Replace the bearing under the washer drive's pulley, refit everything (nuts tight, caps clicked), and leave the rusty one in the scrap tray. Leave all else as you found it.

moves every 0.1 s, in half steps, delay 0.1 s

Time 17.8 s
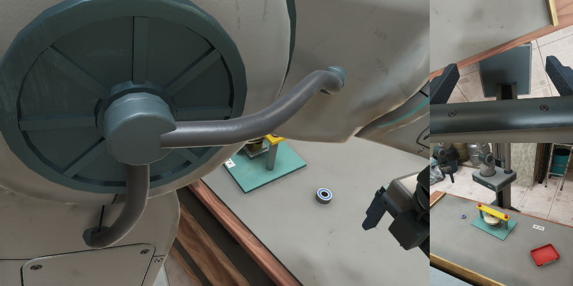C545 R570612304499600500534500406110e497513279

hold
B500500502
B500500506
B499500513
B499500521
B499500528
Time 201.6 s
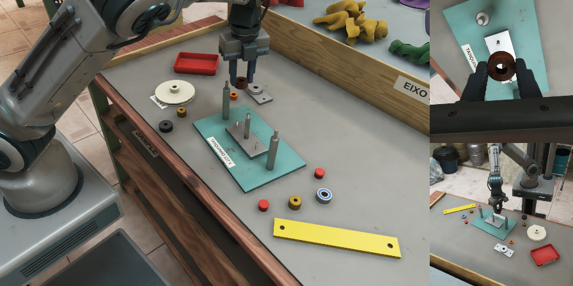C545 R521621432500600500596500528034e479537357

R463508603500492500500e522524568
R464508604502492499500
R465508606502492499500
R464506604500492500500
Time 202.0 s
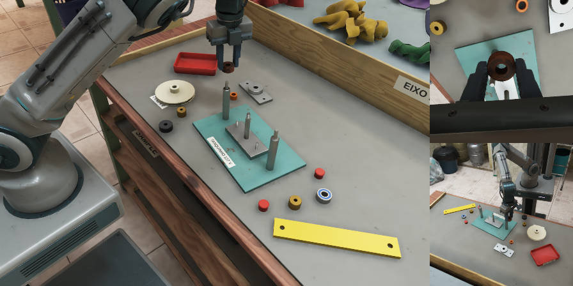C545 R513623454500600500594500534034e483541373

R464506604500492500500
R464508604502492499500e502538585
R464508604502492499500e498542586
R464508604500492500500e491544588
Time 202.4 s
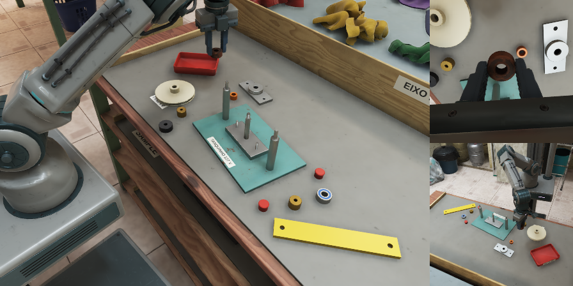C545 R506625477500600500592500539034e483548391

R464506604500492500500
R465506602502492499500
R468508595502492499500
R471512579499494498500
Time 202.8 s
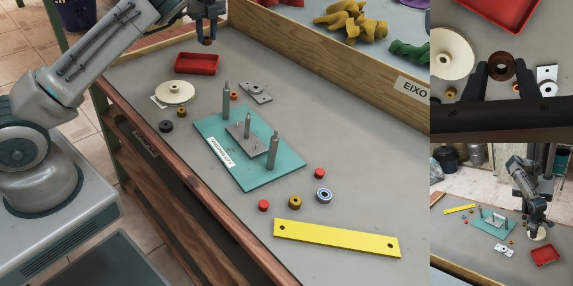C545 R498626499499600500589501545034e479558411

R478518561499494498500
R488526537
R495530518
R498520507
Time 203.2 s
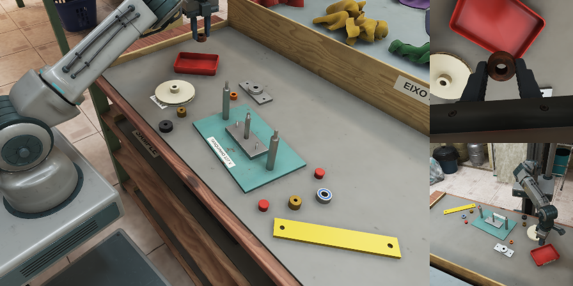C545 R494631510500600500588500548034e474566425

hold
hold
hold
R494518508
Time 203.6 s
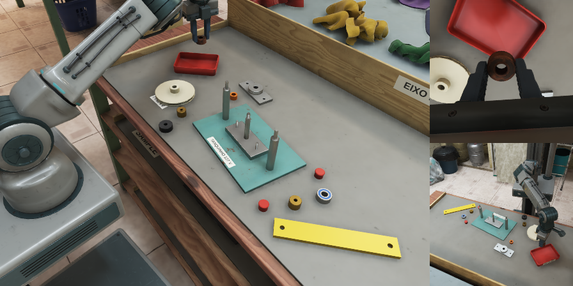C545 R494633511500600500588500548034e474567425

R486540517
R480560525e498540521
R479570527e497546526
R487574519
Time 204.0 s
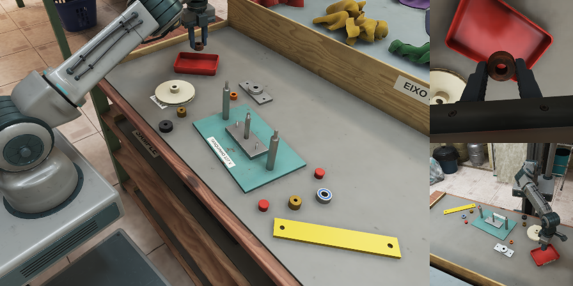C545 R490645515500600500588500548034e473575430

R495570510
R497562503
R498552501
R500538500
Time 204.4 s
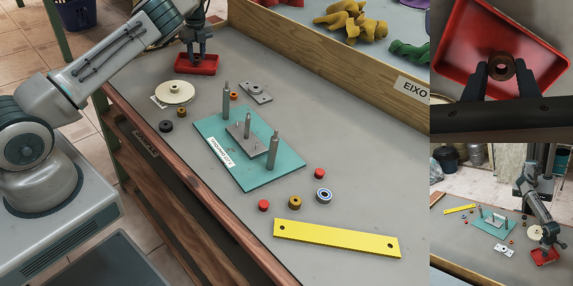C545 R489657517500600500588500548034e473580432

R502524499
R500512500
hold
hold
R499512498500500500510
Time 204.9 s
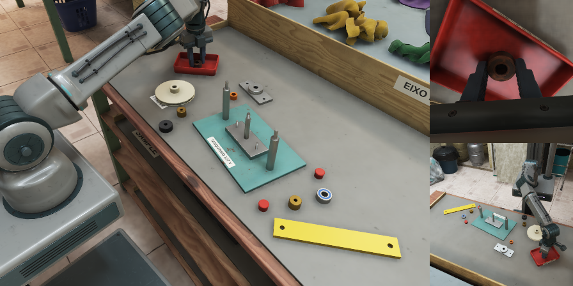C545 R489660517500600500588500548034e473582433

R499512498500500500508
hold
R502496499
R501486502
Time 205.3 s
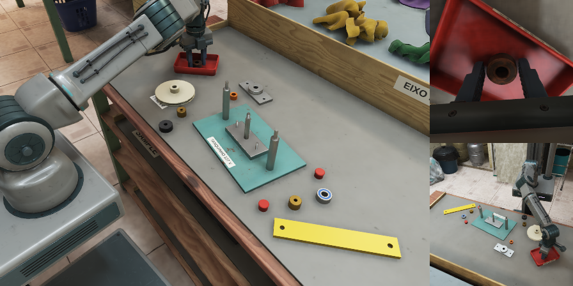C545 R489662516500600500588500547042e473583432

R501466502
R501444498
R503430491
R512434478500500500506
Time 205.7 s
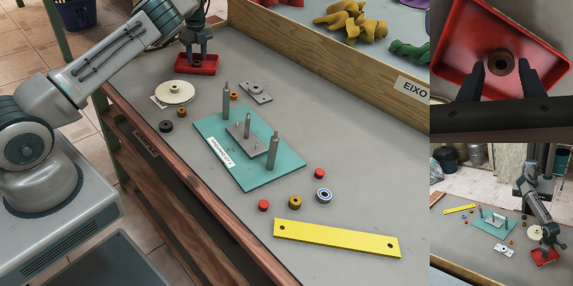C545 R489653516500600500588500548042e473577431

R522448456e528460454
R536470437e540464438
R544488422
R547498413
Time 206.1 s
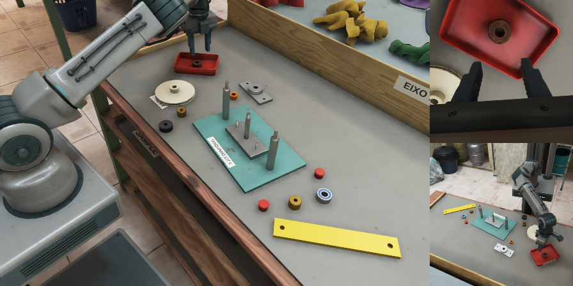C545 R494644508500600500588500547048e478570423

R551500406
R553500403
R553500403
R553500403e528478417
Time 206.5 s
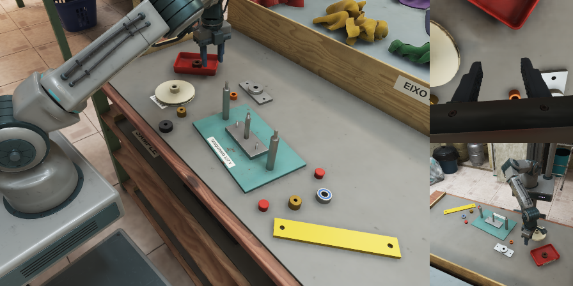C545 R505644488500600500588500547048e486562406

R553500403e525484415
R553500403
R553500403
R555500403
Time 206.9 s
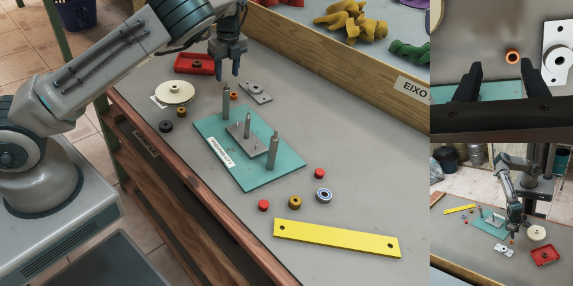C545 R516644467500600500588500548048e491557388

R555502403
R553502403e509496424
R553500403
R555500403
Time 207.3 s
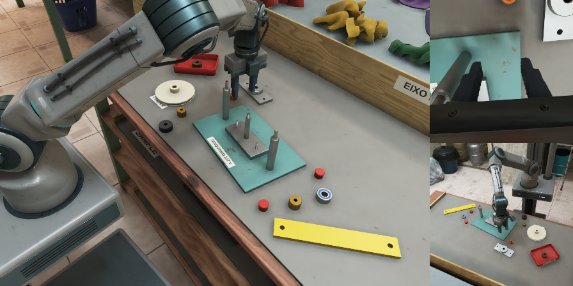C545 R528644447500600500588500548048e493555372

R553500403
R553500403
R553500403e500508435
R553502403
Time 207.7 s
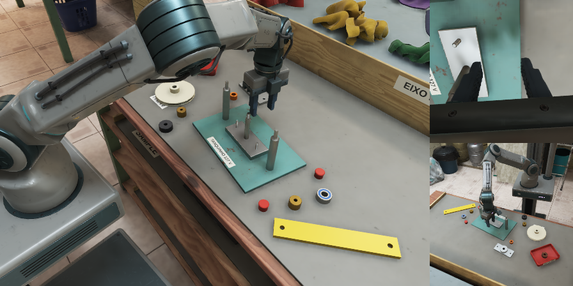C545 R539644426500600500588500548048e493554358

R553502403
R553502403
R553502403
R555500403e500522452
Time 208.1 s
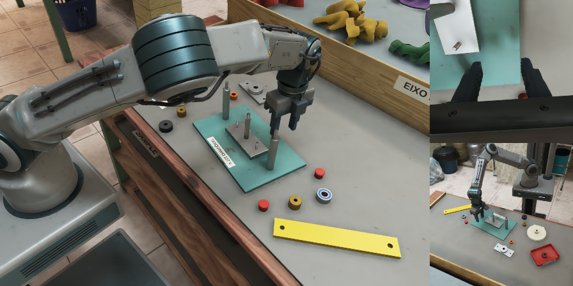C545 R551645405500600500588500548048e492556346

R553500403
R551500406
R549500411
R542508423
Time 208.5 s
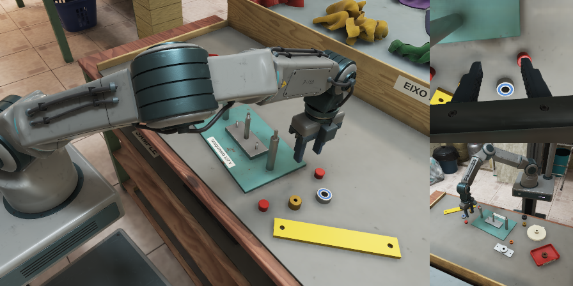C545 R562645384499600500588500548048e493561337

R535524435
R524534455e509534483
R514540475
R505532490
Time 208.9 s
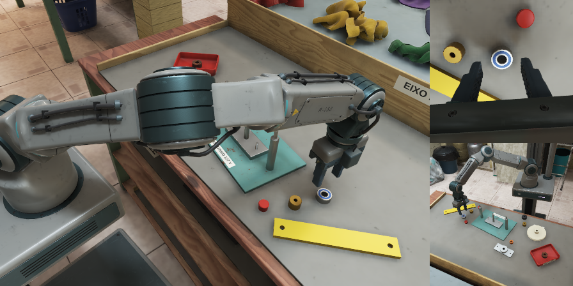C545 R570650369499600500588501548048e495569332

hold
hold
hold
hold
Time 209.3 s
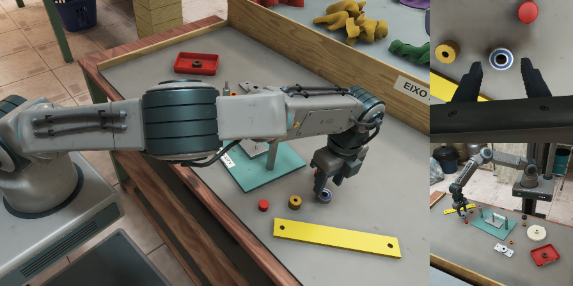C545 R570653369500600500588500548048e495570332

R500514500
R500528500
R500534500
R500528500
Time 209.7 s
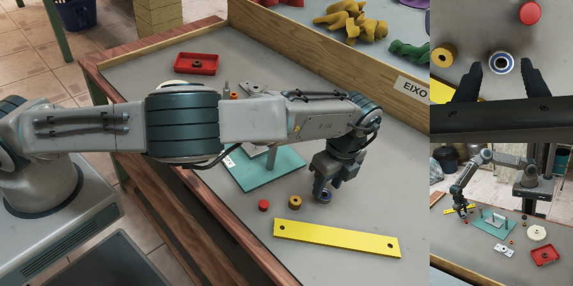C545 R571658369500600500588500548048e496572332

R499520498
R500516500
R500510500
hold
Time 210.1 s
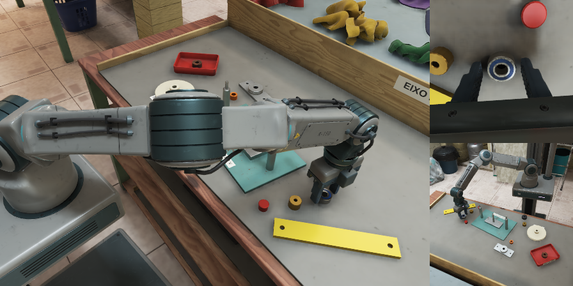C545 R570661369499600500588500548048e496573332

hold
R500498500500500500460
R500500500500500500460
R500500500500500500465
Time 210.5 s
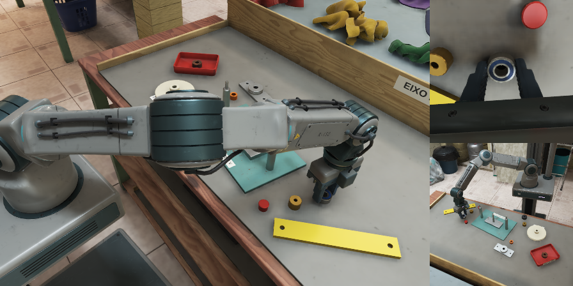C545 R570661369499600500588500548035e496573332

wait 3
R500480500
R500456500
R498430501
R495416504e483462499
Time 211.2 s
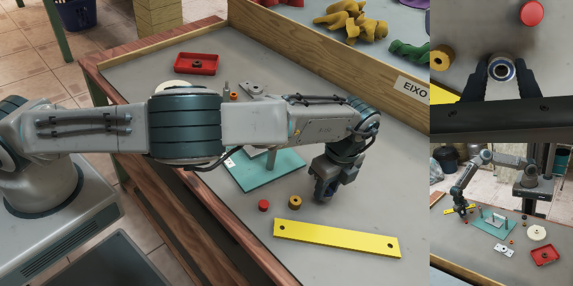C545 R571657369500600500588500548034e496571332

R486412517e479456500
R474418531e476450505
R457428546e473446508
R446440558
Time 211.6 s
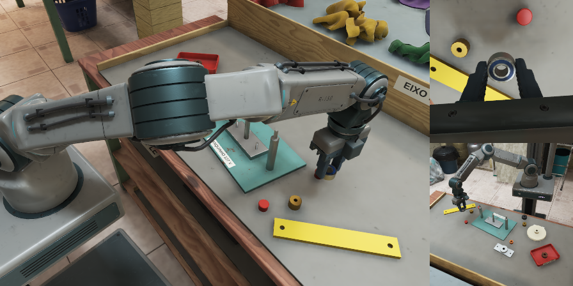C545 R566637373500600500588500547034e490558333

R440444564
R436444567
R435444569
R435444569e470454519
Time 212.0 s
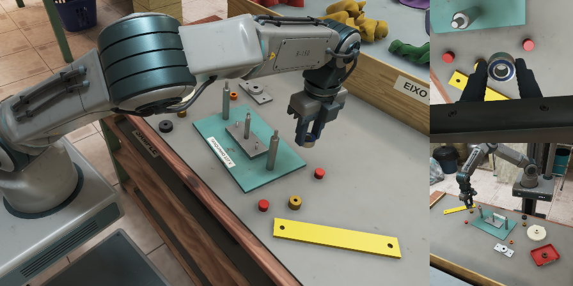C545 R555627385500600500588500547034e485549336

R435446569e471458521
R437446569e472460525
R439446568e472462527
R440450566e472466527
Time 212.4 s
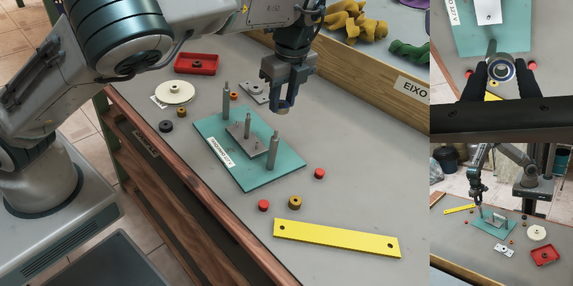C545 R541615400500600500588500547034e478539341

R446462558
R454480549
R466516535
R481546520
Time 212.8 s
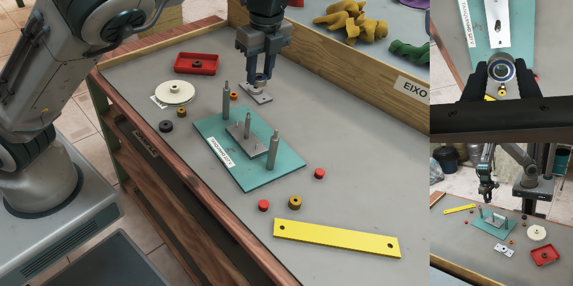C545 R529607412500600500588500548034e473533347

R492554509
R499544502
R500526500
hold
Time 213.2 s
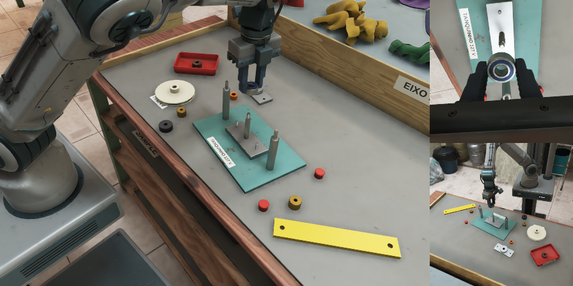C545 R527617415500600500588500548034e475535348

hold
hold
hold
R499516502
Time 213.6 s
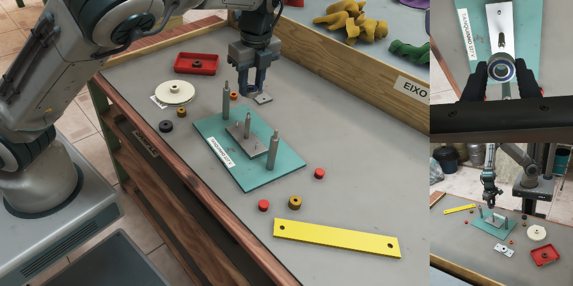C545 R527618415500600500588500547034e476535348

R499534504e516514497
R499548502e520520496
R500552500
R500546500
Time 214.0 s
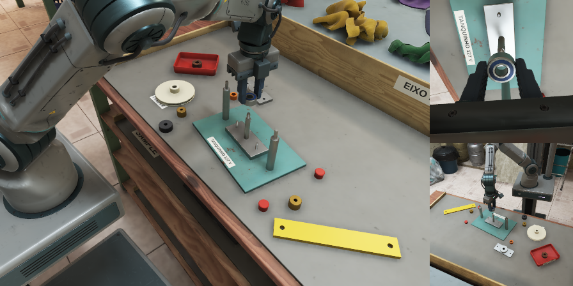C545 R527626416500600500588500547034e479538348

R500536500
R500526500
R500522500
R500520500
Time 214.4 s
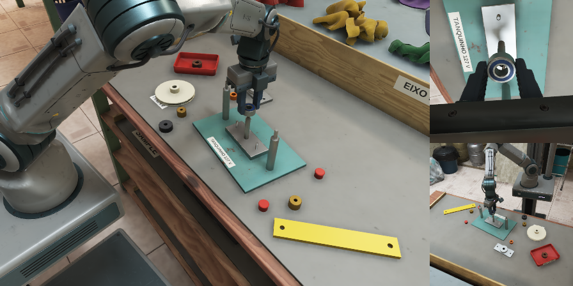C545 R527634416500600500588500547034e482541349

R500518500
R500518500
R500516500
R500510500
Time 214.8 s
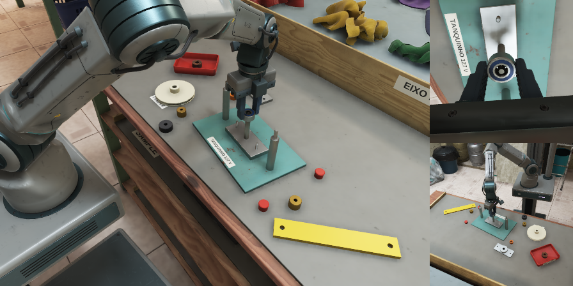C545 R527638416500600500588500548034e483542349

hold
hold
hold
R498518501
R498538501
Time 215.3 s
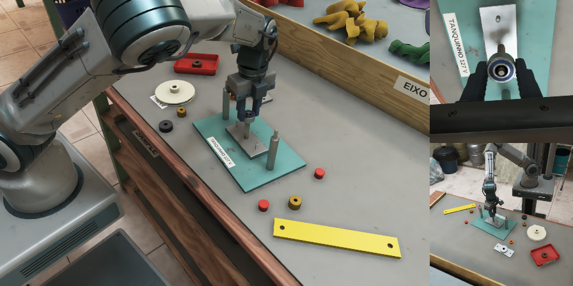C545 R527638415500600500588500547034e483543349

R501550502
R498550501e521528500
R498540501e516522499
R498530501
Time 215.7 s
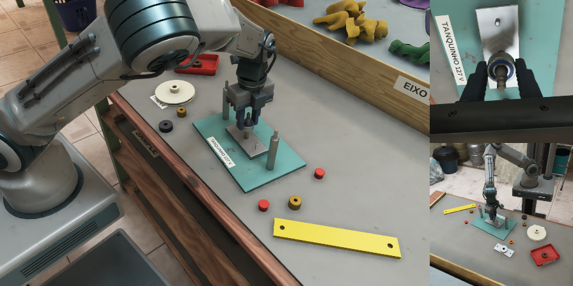C545 R527647415500600500588500548034e486547350

R501524502
R498524501
R498532501
R498540501
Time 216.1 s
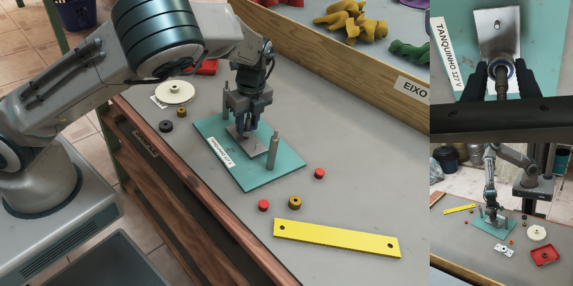C545 R527650415501600500588500547034e488548351

R498548501
R498548501
R498548501
R498546501
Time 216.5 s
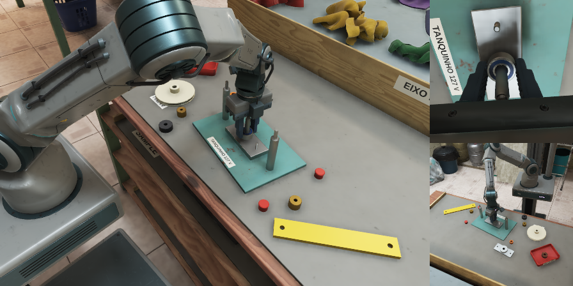C545 R527654415501600500588499548034e489550351

R498540501
hold
hold
R498526501
R498514501
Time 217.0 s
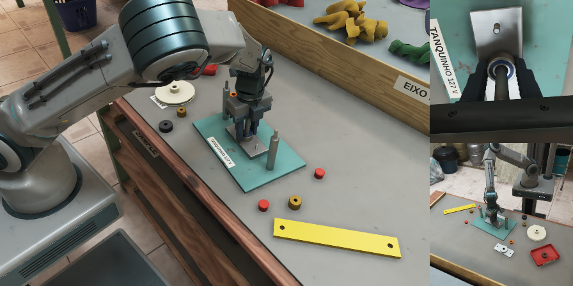C545 R527655415501600499588500548034e489550352

R498504501
R498498501
R499496502
hold
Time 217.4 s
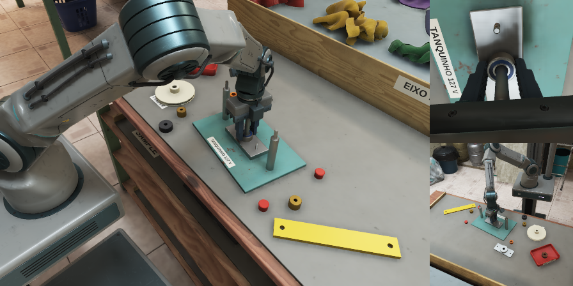C545 R527655415500600500588500548034e489550352

hold
R499496502502500501510
R499496502502500501508
hold
hold
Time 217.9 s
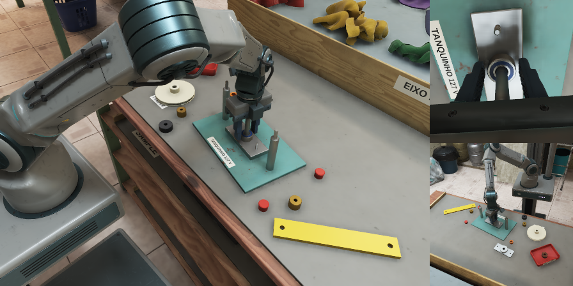C545 R527655416500600500588500548042e489550351

R501488498
R499466498e491488492
R500438500e480476489
R500414500e470466490
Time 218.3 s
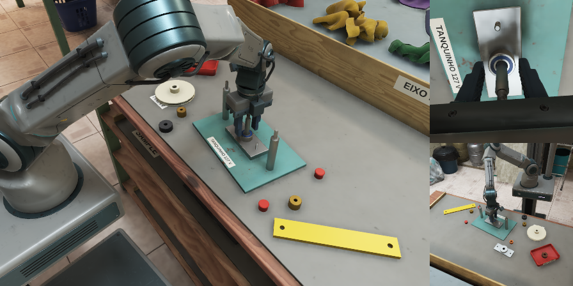C545 R527650416500600501588500548042e488548350

R501406504e467462493
R500414508e475468501
R505440526498500501523e490486515
R510470549
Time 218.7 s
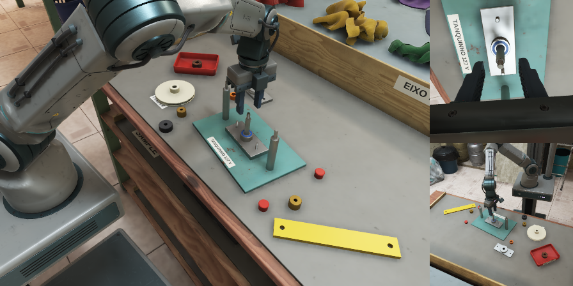C545 R527630418500600500588500547048e481540350

R515500571
R519522584
R519536592
R519540601
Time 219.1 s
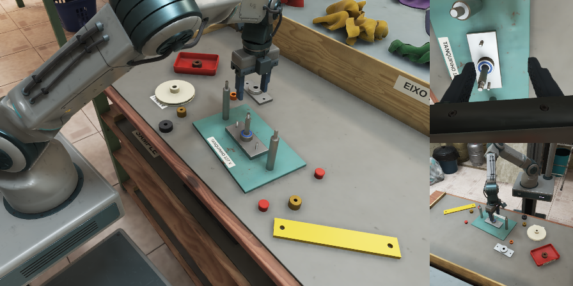C545 R530632432499600500588501547065e486545359

R522542602e535560584
R522542602e529566585
R522542602
R520540603
